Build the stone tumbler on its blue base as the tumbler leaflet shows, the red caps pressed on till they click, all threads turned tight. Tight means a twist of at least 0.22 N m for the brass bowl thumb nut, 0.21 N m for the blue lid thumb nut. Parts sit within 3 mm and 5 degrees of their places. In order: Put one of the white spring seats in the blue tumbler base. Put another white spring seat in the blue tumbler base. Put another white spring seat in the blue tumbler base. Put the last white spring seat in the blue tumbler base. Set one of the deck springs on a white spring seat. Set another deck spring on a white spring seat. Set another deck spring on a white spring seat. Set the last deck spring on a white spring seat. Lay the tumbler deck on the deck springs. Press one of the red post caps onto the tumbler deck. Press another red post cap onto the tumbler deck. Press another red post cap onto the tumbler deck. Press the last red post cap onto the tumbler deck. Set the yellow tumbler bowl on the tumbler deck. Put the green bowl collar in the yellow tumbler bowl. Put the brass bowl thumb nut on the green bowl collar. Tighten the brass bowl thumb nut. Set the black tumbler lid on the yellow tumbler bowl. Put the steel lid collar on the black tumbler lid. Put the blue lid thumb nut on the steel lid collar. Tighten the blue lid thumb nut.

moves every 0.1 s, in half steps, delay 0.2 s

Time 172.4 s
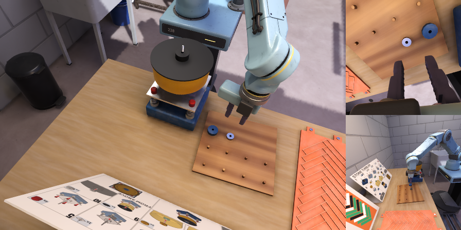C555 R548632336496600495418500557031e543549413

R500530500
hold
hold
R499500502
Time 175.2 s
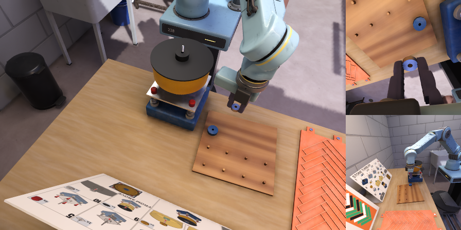C555 R544616340500600499418501557019e539540418

R426420564
R418438570
R411460576
R414478572
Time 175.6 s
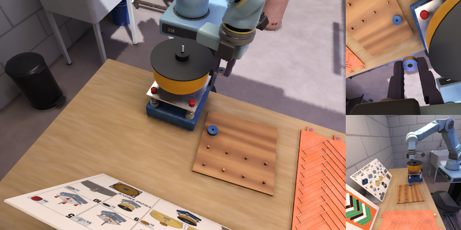C555 R530595351501600499418501557019e532525431

R436496554
R459508534
R482510517
hold
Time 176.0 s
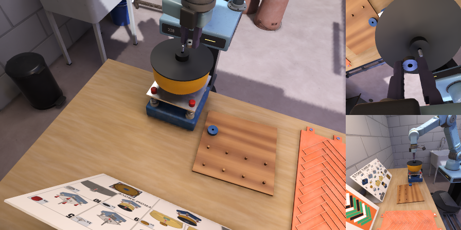C555 R513589365501600499418501557019e524516444

R500500500
hold
hold
R500504500
R500508500
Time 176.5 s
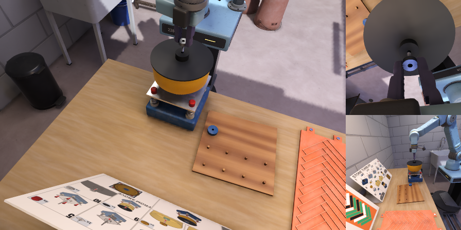C555 R510591367500600499418501557019e523515445

R500510500
R500510500
R500510500
R500508500
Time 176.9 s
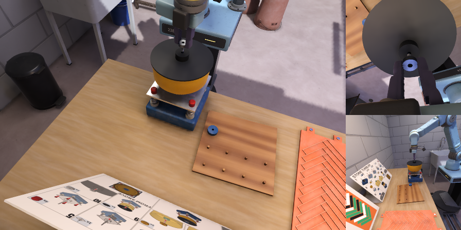C555 R510592367500600500418501557019e523515444

hold
hold
R500510500
R500518500
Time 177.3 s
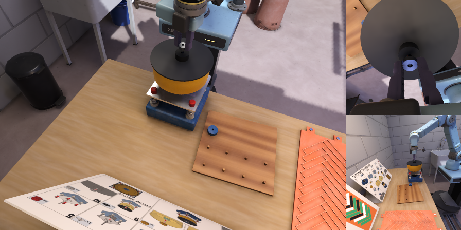C555 R510594367500600499418501557019e523515444

R500520500
R500516500500500500510
R500508500500500500508
hold
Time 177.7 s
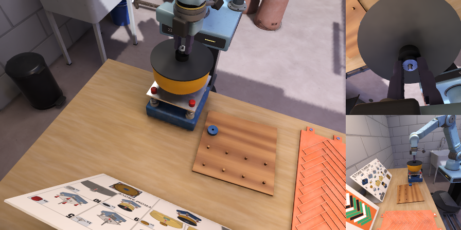C555 R510597367501600500418501557019e523516443

hold
hold
hold
R501484498
R504466495
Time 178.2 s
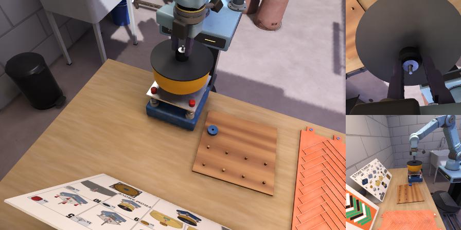C555 R510598367501600500418501557027e523516443

R510454487500510503500
R520456475499524504503
R539468449499540507500
R555486429498552509506
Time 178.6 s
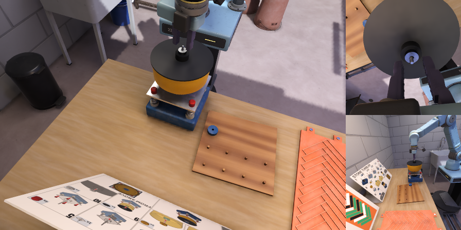C555 R511591366500600500420500560028e524516443

R562514416497558510500
R561538418494560511500
R553564428493562509500
R544584440493560509504
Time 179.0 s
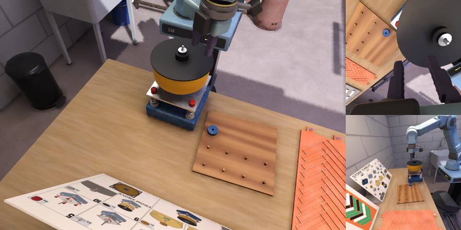C555 R522588353493600500446497584033e533524433

R533600454494546508500
R524614466494530505500
R513616480496514502500
R507620491
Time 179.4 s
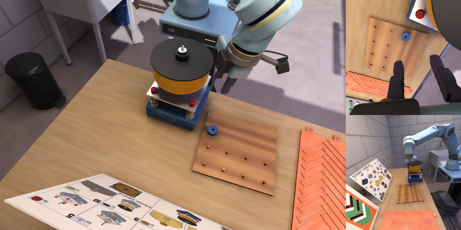C555 R532605339486599500485498599037e543539420

R501620498
R496608505
R495584506
R496556505
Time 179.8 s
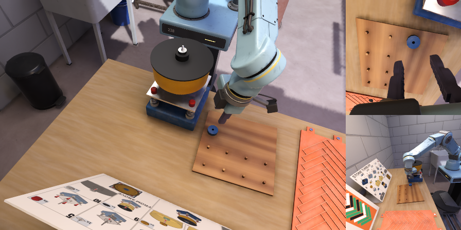C555 R534631337485599499492500600037e546550413

R498526503
hold
hold
hold
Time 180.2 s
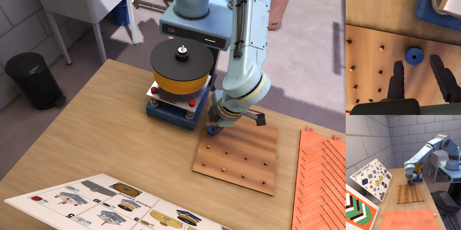C555 R534644337485599499492500600037e546555410

R500516500
R500530500500502500496
R500532503
R499522504
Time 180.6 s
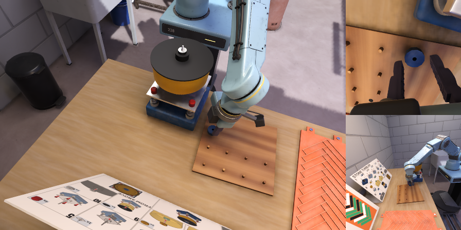C555 R533647338485599499492500600037e546556410

R500512503
R500506500
hold
R500500500500500500466
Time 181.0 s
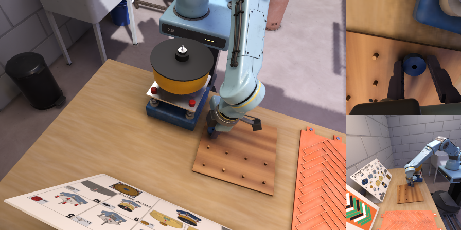C555 R533651338485599499493500600033e547558409

hold
hold
hold
hold
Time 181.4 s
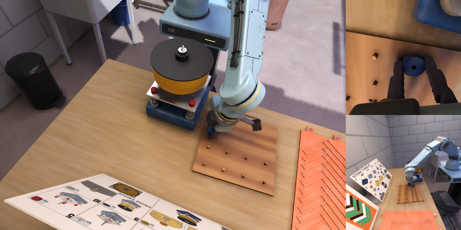C555 R533651338485599499493500600029e547559409

hold
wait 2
R500478500
R501454498
R502424497
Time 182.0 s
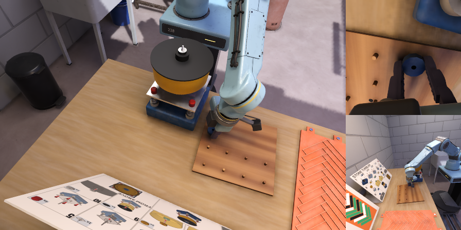C555 R533651338485599499493500600029e547559409

R505402494
R502386497
R499378502500498500500
R493378509500494500500
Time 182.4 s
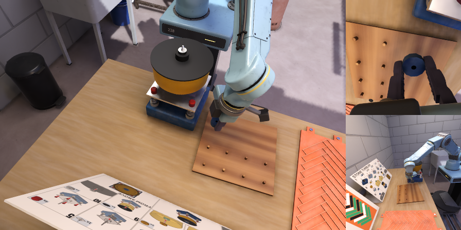C555 R534636337485599499493500600029e546551413

R485380519500486500500
R476388532501464498500
R466398544501444498500
R455416559501438498500
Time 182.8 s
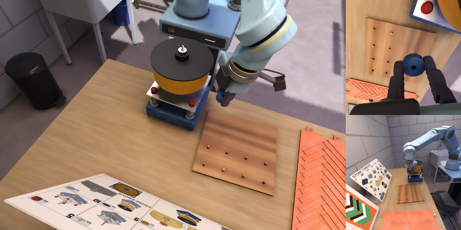C555 R533609339485599498487500599029e544539420

R445434574500436500500
R437462585500436500500
R438486584500440500500
R450506565500452503500
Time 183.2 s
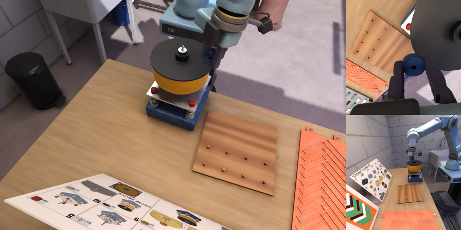C555 R523590352488599492445501583029e535521436

R470514542500468503500
R488510519
R495502506500496500500
R500500500
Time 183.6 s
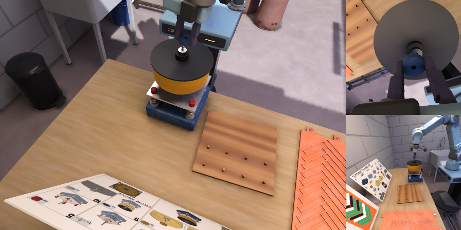C555 R512590366491599487419500558029e527512449

hold
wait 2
R500502500
R498506499
R498510499
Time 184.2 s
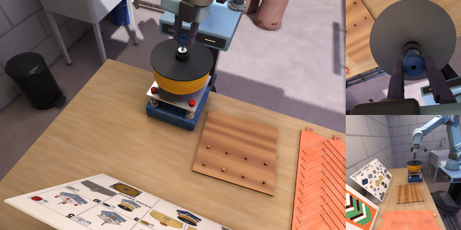C555 R511590367492599487418500557029e526512450

R498512499
R500512500
R500512500
R500514500
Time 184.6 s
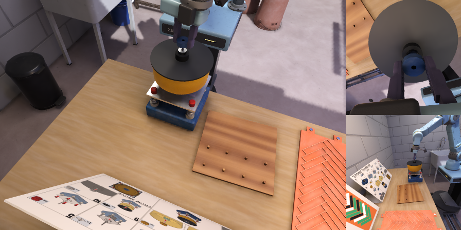C555 R511592366492599487418500557029e526512449

R500512500
R500508500
hold
hold
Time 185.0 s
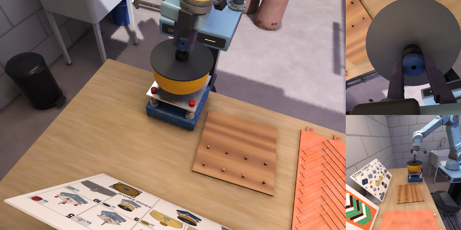C555 R511594367491599487418500557029e526513448

R500500500
hold
hold
hold
R500500500500500500510
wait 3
R500500500501500498500
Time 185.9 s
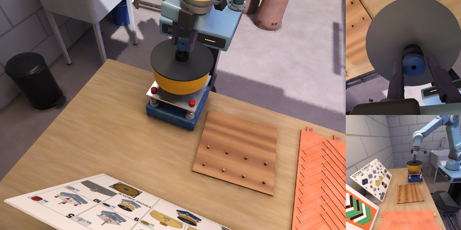C555 R511594367491599487418500557038e526513448

R502500497512500491500
R505502496523500483500
R504502495519500485500
hold
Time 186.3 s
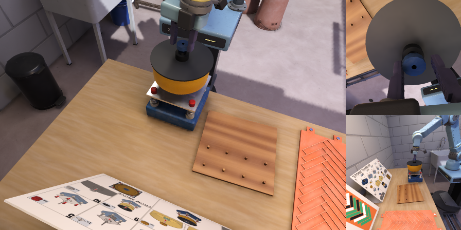C555 R511594367494599491418500557039e526514447

hold
hold
hold
R500500500502498501500
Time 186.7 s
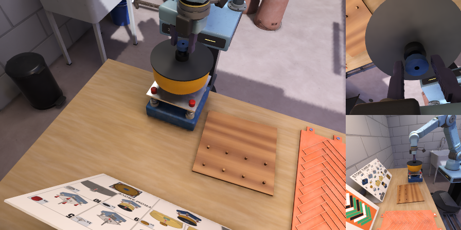C555 R512594366501600499418501557039e524516443

R502500501502490501500
R503500502500474500500
R504500511500438500500
R503500515500406500500
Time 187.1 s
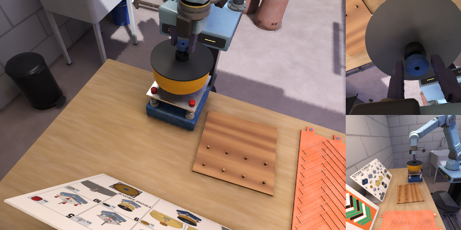C555 R512594366500600500416500554039e524516442

R502500517500392500500
R499500517500392500500
R498500516500392500500
R493500515500394500500
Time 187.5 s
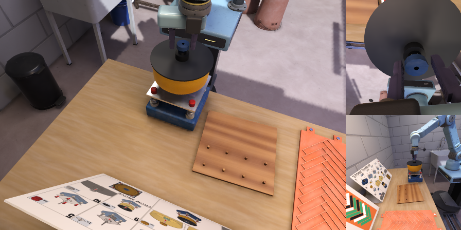C555 R513594369500600500400500496039e520515445

R489500514500396500500
R487500513500398500500
R485500509500396500500
R484500505500398500500
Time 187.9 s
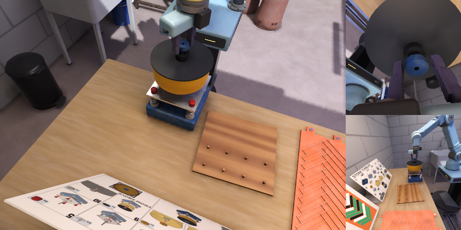C555 R511594372500600500434500425039e515514448

R486500502500414500500
R491500498500436500496
R495500496500462500500
R498500496501486498461
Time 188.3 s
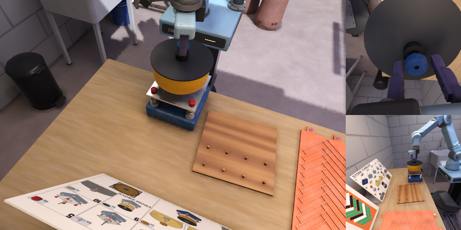C555 R508594373500600500501500400039e509514450

hold
R500500497
hold
hold
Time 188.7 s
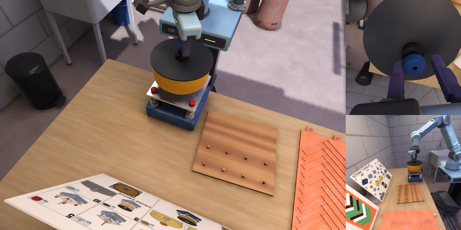C555 R508594373501600500518500402039e508514449

hold
hold
hold
R504500501500526500500
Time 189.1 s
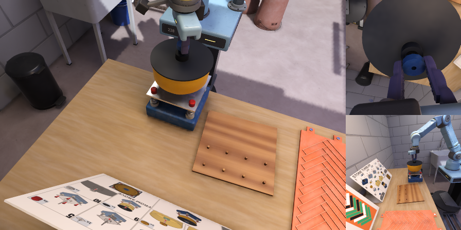C555 R508594372501600500518500402029e508515449

R507500501500554500500
R511500499500578500500
R512500497500594500500
R512500494500600500500
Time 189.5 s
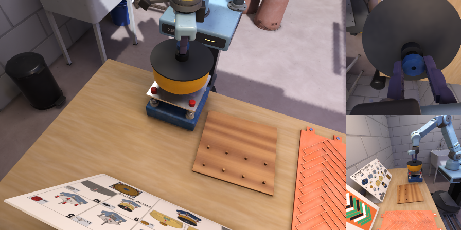C555 R509594372501600500491500400029e509514449

R512500491500602500500
R509500489500604500500
R507500488500604500500
R505500486500604500500
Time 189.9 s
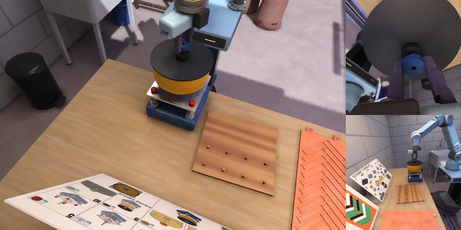C555 R511594371501600500424501435029e515514448

R501500486500606500500
R499500484500608500500
R497500485500608500500
R493500487500610500500
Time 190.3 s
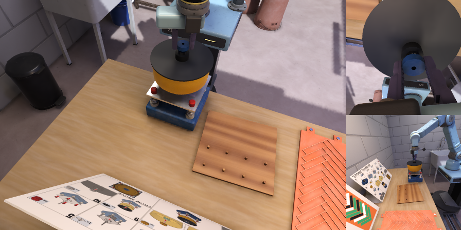C555 R512594368501600500400501509029e520515445

R490500487500608500500
R487500490500610500500
R488500493500606500500
R485500496500610500500
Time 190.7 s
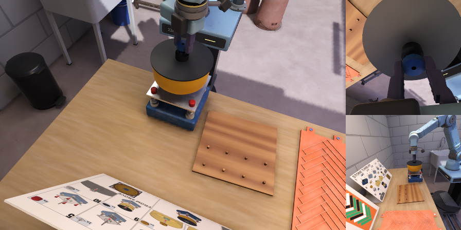C555 R511594366500600500439500579029e525516442

R484500498500608500500
R484500501500608500500
R486500505500608500500
R487500507500608500500
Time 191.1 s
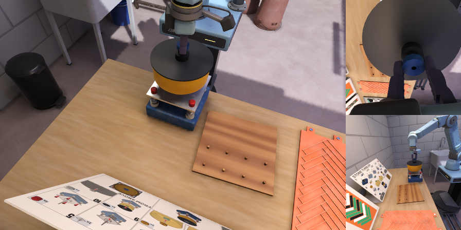C555 R508594365500600500517500599029e529518440

R488500509500608500500
R491502511500608500500
R493502512500606500500
R496502512500588500500
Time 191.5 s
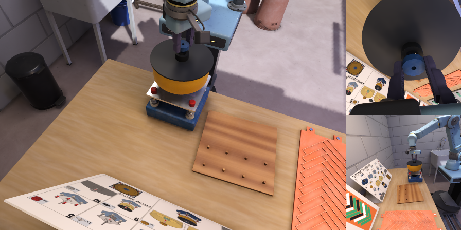C555 R505594367500600500584500555029e534519439

R498500509500558500510
R499500504500530500500
hold
R500502500
